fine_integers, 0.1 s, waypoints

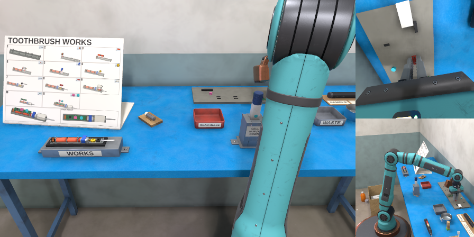R 660 -241 23, 0 0 -100, -100 -8 0, 10. Camera -250 168 460, 85 1 -53, 1 -100 0
66010,-24099,2281,23009,-21329,5,1013

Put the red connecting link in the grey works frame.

65577,-23174,5626,22974,-21388,23,36
